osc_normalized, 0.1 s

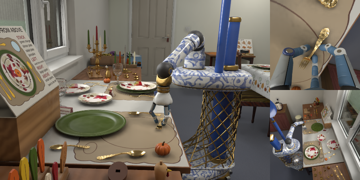R 337 558 15, 0 1 -100, -97 24 0, 30, tips 0 -24 147, 20 11 146, -20 11 147. Base. Camera 477 1662 457, -1 -97 -25, -100 0 2

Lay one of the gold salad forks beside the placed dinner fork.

[0.000, 0.000, 0.000, 0.000, 0.000, 0.000, 0.56, 0.000, 0.000, 0.000, 0.000, 0.000, 0.000, 0.000, 0.000, 0.000, 0.000, 0.000, 0.000]
